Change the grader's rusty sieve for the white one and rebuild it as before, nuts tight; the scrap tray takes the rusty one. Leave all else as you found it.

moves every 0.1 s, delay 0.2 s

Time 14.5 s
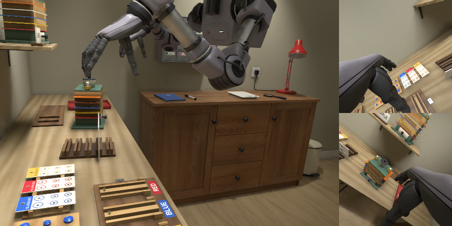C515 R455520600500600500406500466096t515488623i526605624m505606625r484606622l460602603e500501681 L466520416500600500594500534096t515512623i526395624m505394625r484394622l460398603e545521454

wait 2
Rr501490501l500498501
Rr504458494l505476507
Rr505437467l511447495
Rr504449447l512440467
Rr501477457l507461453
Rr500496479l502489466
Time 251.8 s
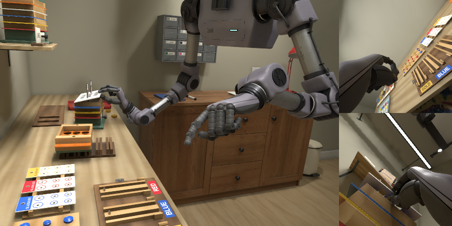C515 R424563559403487481515402491002t515538623i521556625m505554625r488543556l472540551e528547593 L528554380483585451588536532000t532422594i526390621m505460564r489462559l473464554e625541452

R505502500t500497500
R504502500
R504502501
hold
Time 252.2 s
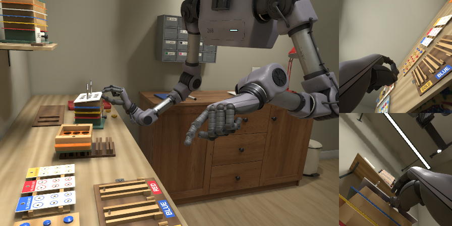C515 R427564560403486481516402491010t515534623i522560625m505558625r488543556l472540551e530547593 L528554380483585451588536532000t532422594i526390621m505460564r489462559l473464554e625541452

Rt500501500m500502500r500499502l500499502
Rt500500501r500499505l500499504
Rr500499505l500499504
R506497501t500499501i500501500r500499505l500499505
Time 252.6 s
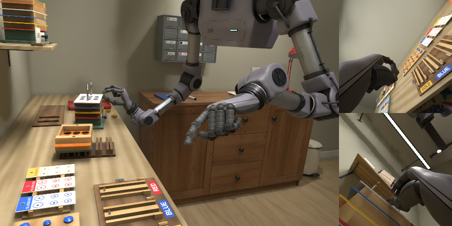C515 R428564560403486481516402491010t515534623i522560625m505559625r488542558l473539553e531547593 L528554380483585451588536532000t532422594i526390621m505460564r489462559l473464554e625541452

R516492503r500499505l500499504
R518492504r500499504l500499503
R511495502r500499503
R502498500500500500500l500500501
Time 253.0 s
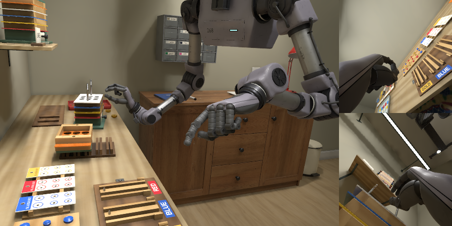C515 R433562561403487481515402491012t515533624i522561625m505560625r489541564l473538558e536546597 L528554380483585451588536532000t532422594i526390621m505460564r489462559l473464554e625541452

hold
hold
B498504500
B493514500
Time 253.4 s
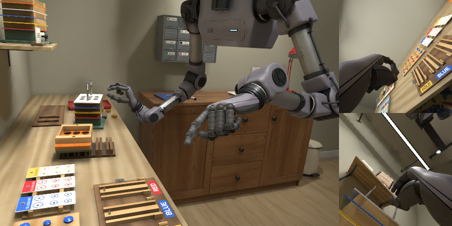C515 R434562561403487481515402491012t515533624i522561625m505560625r489540566l473538559e537545597 L528554380483585451588536532000t532422594i526390621m505460564r489462559l473464554e625541452

B486528501
B480540502
B477548502
B477548501
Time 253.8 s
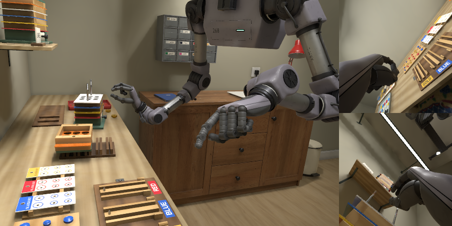C515 R446561553403487480515402491012t515533624i522561625m505560625r489540566l473538559e547545591 L542554373483585451588536532000t532422594i526390621m505460564r489462559l473464554e635541447

B480542501
B485531501
B491517500
hold
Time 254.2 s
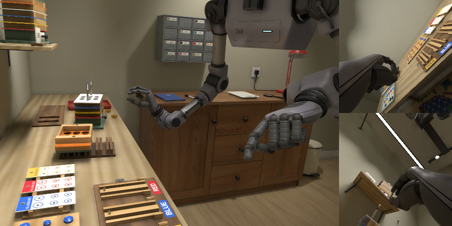C515 R462562544403487480515402491012t515533624i522561625m505560625r489540566l473538559e565545581 L558554365483585451588536532000t532422594i526390621m505460564r489462559l473464554e654541437

hold
hold
hold
hold
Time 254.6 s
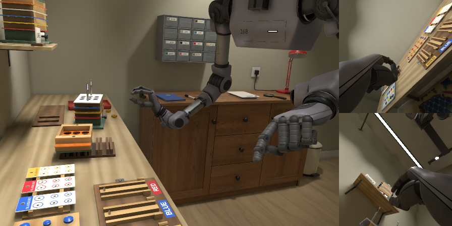C515 R463561545403487480515402491012t515533624i522561625m505560625r489540566l473538559e566545581 L558554365483585451588536532000t532422594i526390621m505460564r489462559l473464554e655541437

hold
hold
hold
R491502486501495495500t500496500i500503500m500504500
R482503472503491491500t500494500i501506500m500506500
